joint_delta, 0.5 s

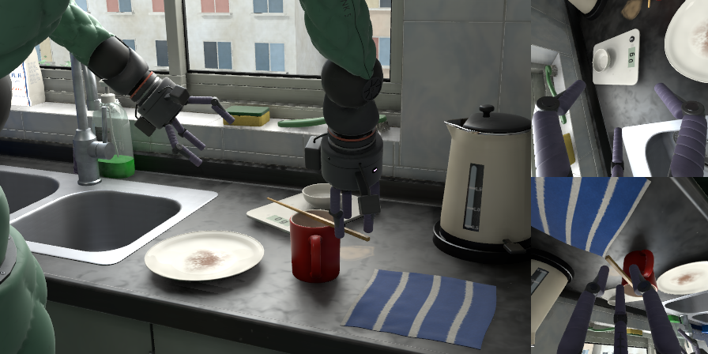R joints 30 25 16 101 -3 14 -95, 525 -394 117, 34 11 -93, -86 45 -26, 36. L joints -6 54 14 71 48 27 47, 705 -65 157, 32 -64 -70, -93 -7 -36, 102. Torso joints 285. Camera -396 -698 505, 86 41 -31, 42 -91 -4

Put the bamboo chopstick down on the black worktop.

R474402482555480561542566 L500501500499499500501500
